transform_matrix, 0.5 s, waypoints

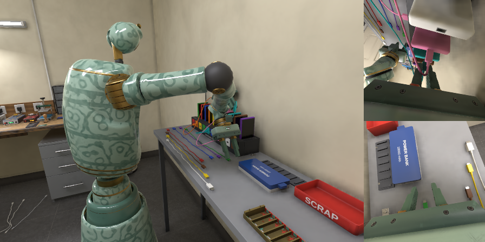R 482 -312 46, -1 -54 -84, -100 0 1, 36. L 618 -114 197, 0 -76 -65, 100 1 0, 11. Base. Camera 35 -956 406, 33 91 -26, 93 -35 -4
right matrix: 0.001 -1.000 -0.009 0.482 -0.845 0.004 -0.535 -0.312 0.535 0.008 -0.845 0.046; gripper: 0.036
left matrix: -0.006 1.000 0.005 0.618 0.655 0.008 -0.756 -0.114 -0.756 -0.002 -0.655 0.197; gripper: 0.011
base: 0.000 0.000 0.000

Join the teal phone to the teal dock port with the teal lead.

right matrix: 0.001 -1.000 -0.009 0.482 -0.845 0.003 -0.535 -0.312 0.536 0.008 -0.844 0.046
left matrix: -0.007 1.000 0.003 0.619 0.657 0.007 -0.754 -0.114 -0.754 -0.003 -0.657 0.190; gripper: 0.000
